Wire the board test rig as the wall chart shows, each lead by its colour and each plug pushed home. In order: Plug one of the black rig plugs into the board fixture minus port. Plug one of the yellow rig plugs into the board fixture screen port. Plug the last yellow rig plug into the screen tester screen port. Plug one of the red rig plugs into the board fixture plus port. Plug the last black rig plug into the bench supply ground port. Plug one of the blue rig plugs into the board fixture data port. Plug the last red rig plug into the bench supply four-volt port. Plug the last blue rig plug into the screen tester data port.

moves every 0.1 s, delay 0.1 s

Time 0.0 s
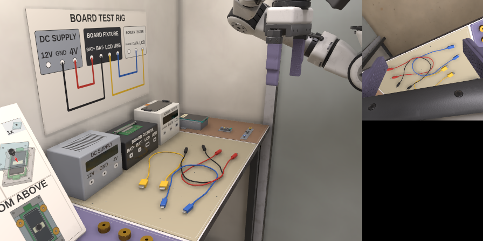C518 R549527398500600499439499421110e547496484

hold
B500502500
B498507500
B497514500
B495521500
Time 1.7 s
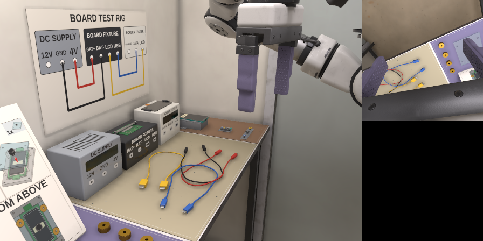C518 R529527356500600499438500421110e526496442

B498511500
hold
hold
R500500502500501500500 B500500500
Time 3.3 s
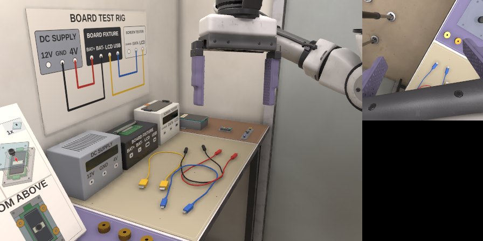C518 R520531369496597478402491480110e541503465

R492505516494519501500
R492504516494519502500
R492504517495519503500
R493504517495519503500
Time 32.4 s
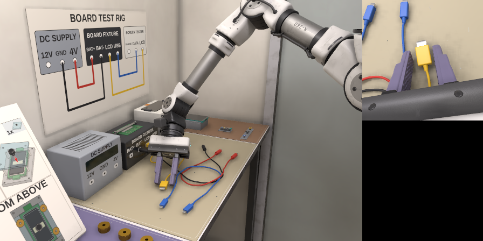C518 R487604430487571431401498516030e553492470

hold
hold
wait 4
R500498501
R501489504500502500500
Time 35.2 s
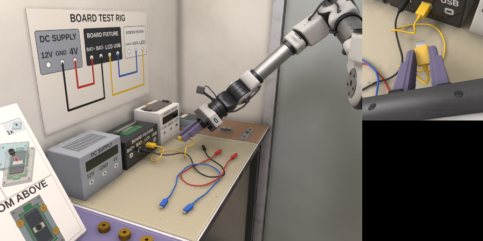C518 R500590486421561489485499599019e616496485

R510499543500520495500
R510499543500519495500
R511500544500519495500e505501499
R511500544499520495500e503503500
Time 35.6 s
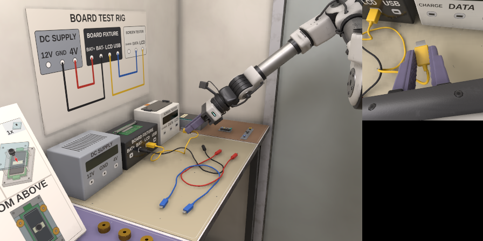C518 R504590503426566510513500599019e619496485

R509501543499520496500e505511503
R502507536499517497500e506527509
R494513528500513498500e503535512
R489513518500508499500e494530511
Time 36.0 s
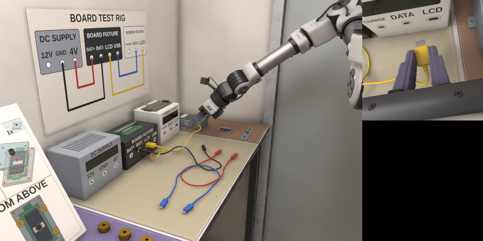C518 R507592520434570527538500592019e620504487

R488508510e490517507
R488502506e489506504
R489500505e489500502
R493499504e492499501
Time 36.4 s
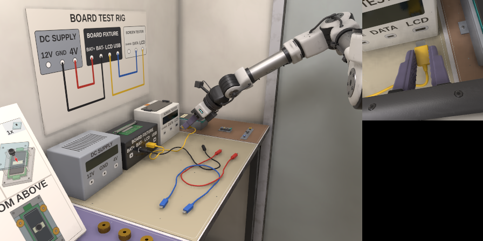C518 R502595524436571530543500590019e616508489

Re498499500
hold
R500500500
hold
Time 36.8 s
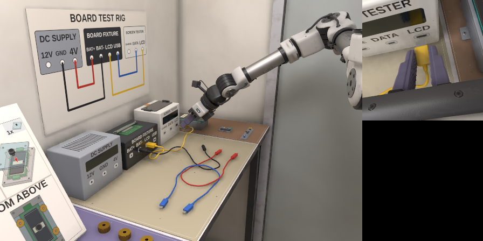C518 R501594525436571530543500590019e615508489

R498501502500501500500
R497501504500502500500
R495500505
R493500505
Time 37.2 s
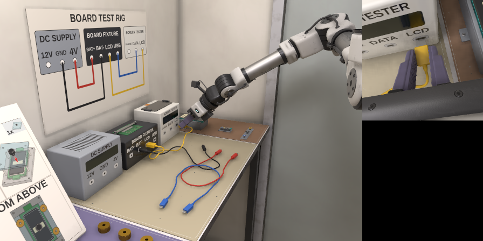C518 R499595526436571531544500590019e614509490

R492500504
R491500504
R488500506
R487500507
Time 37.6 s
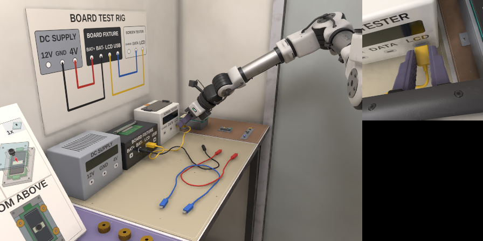C518 R498595527437572531544500590019e611508490

hold
R491500505
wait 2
R495500503
R500500501501500502514
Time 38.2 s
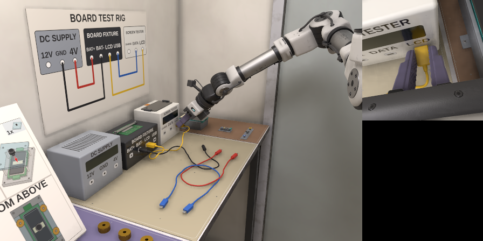C518 R497595527438572530544500590019e610507490

R500500500
R500500500
hold
hold
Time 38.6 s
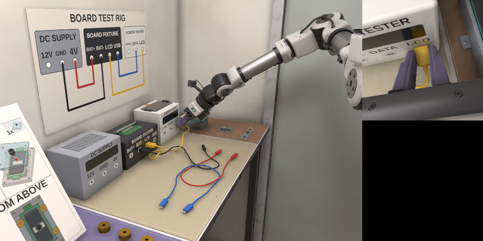C518 R497595527437571531544500590024e611509490

hold
R501498499
R507489496500501500500
R513481491500503499513
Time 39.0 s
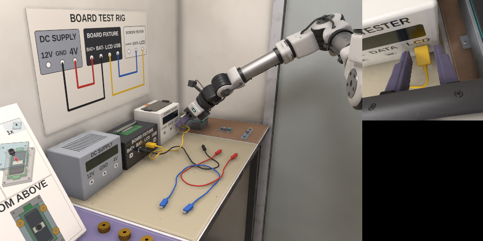C518 R497594527436571531544500590033e613508490

R516483486500509499500
R514492482500516500500
R512499482500519501500
R510500483500520501500
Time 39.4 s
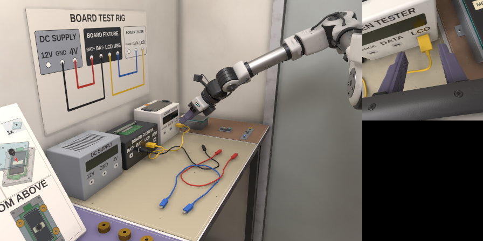C518 R504588521442571541558500582046e620512489

R510500483500520500500
R510500482500520500500
R511501482501520500500e486507504
R511501482500520500500
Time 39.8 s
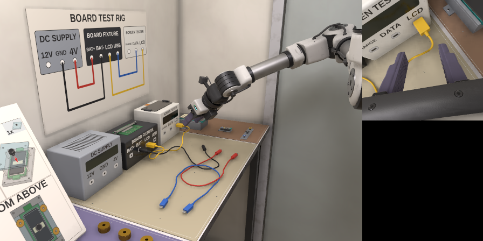C518 R508588514456571555578501562046e618517491

R511501482500520499500
R511501483500521499500
R510500482500521500500
R510500482500520500500
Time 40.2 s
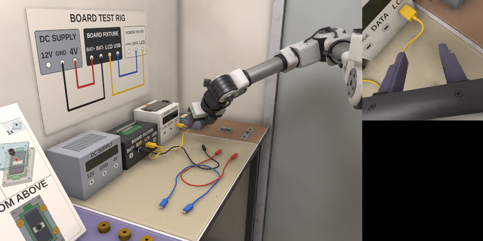C518 R513589506474571566593501537046e609520492

R511500482500520500500
R511500482500520499500
R511501482500520499500e470501500
R511501482500520499500e468488498
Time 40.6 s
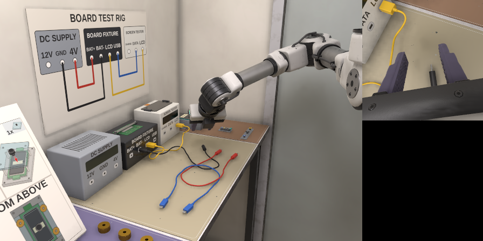C518 R517589499493571570600501509046e599523493

R511501482501520500500e468479496
R511502482500520500500e468479494
R511504482500521500500e469480493
R511505482500521500500e469480491
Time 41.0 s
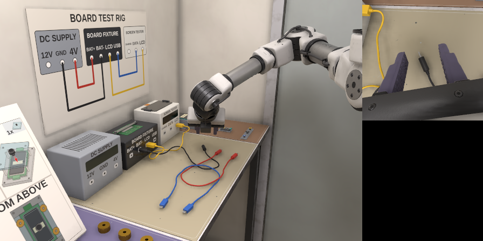C518 R522589491513571569598501481046e586514491

R511507481500520500500e470484490
R511506482500520500500e476491492
R510506484499518500500e482495494
R508505487499514500500e486492494
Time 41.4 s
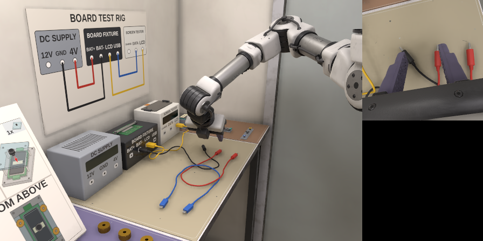C518 R526592483532571563589501454046e576510487

R504503492500508500500e489494495
hold
hold
hold
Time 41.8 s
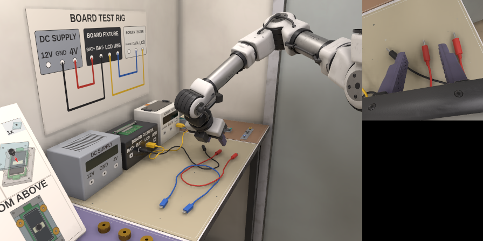C518 R528593480539571559583501445046e573508486

R503508503499500500480
R505516506
R505519507
R504518505
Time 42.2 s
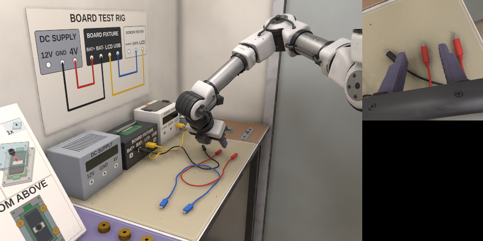C518 R529598482539571559583500445033e574511487

R502516503
R501514501
R500508500
hold
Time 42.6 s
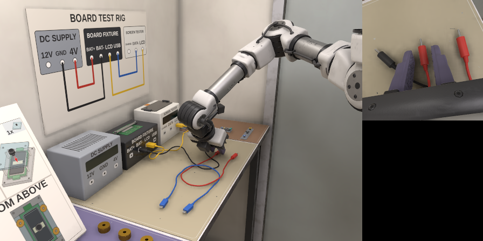C518 R530604483539571559583500445026e573514488

hold
R500501500499500500474
hold
hold
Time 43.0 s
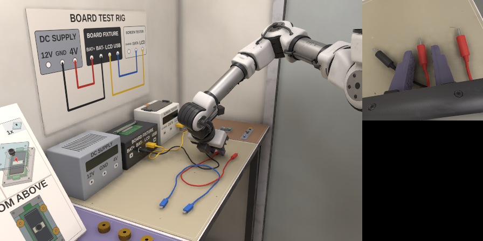C518 R530604483539571558583500445026e573514488

hold
hold
hold
hold
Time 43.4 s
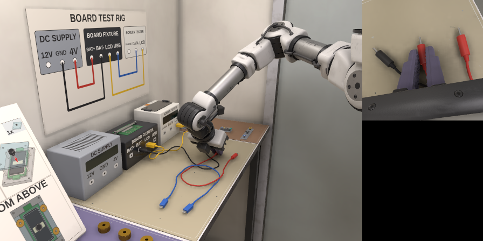C518 R530604483539571558583500445011e573514488

hold
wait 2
R498489499500498500500
R495477497500494500500
R488471494500488500500
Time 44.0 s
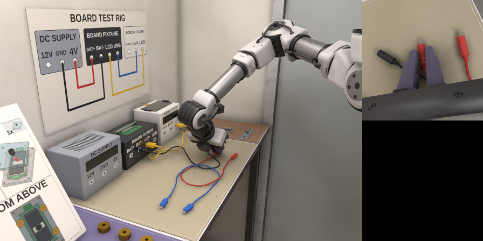C518 R529599483536571560585500448011e574511487

R482475490500483499500
R479483488500481499500
R478489488501480500500
R478494488500480501500
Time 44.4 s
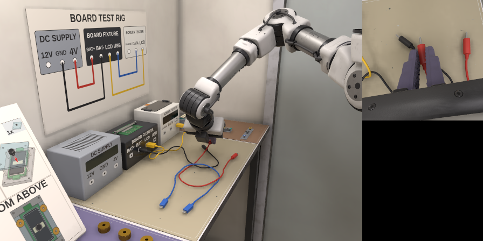C518 R521592478520571567596499472011e572504485

R478497487500480501500
R479499487500480500500
R479500487500480500500
R478500487500480500500e499507502
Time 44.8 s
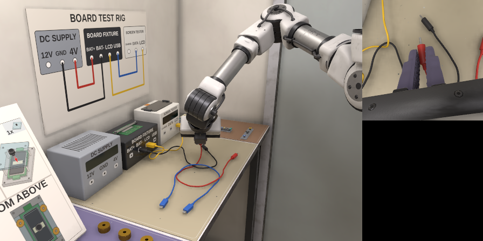C518 R512591473500571570600500500011e569502483

R478499487500480500500e503510505
R478500488500480500500e502506503
R478500488500480500500
R479499487500480501500
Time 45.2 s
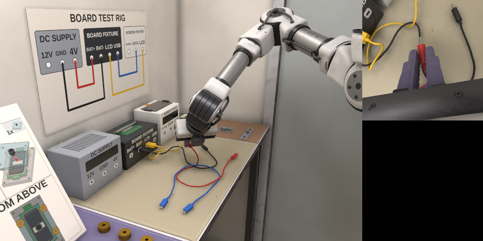C518 R503590468480571568596500528011e569504484

R479499486500480501500e505502503
R479500486500480500500e507510506
R478500487500480500500e506509505
R478499487500480500500
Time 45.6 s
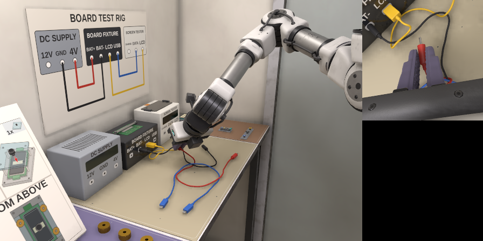C518 R494590462462570560584500554011e571506485

R479499487500480500500
R479500486500480501500
R479500487500480501500
R479500487500480500500e504495500
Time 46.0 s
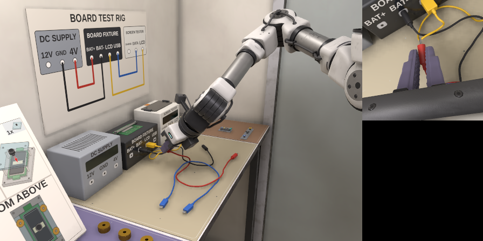C518 R485590456446570547565500576011e573506486

R479501488500480500500e503495499
R478508492500483500500
R478514498499487500500
R481513503499492500500
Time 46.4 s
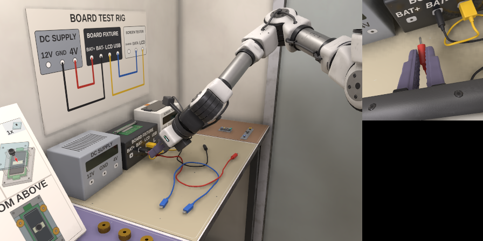C518 R476593453437570533545499589011e572506486

R485507505
R488503505
R490501505e494500498
R493500504e496498498
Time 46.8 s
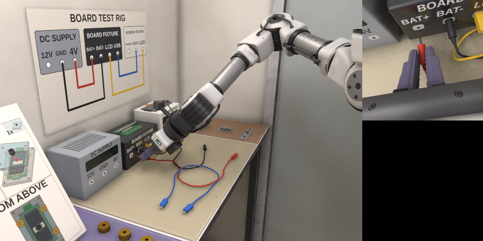C518 R470595455435570530542500591011e570509485

hold
hold
hold
R498500500501500501500
R496501501501500502500
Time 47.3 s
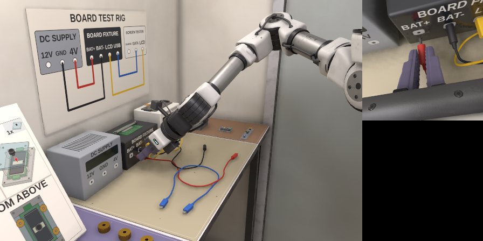C518 R470595456435570530542500591011e570508485

R494501502
R493501503500500501500
R492500503
R492500504
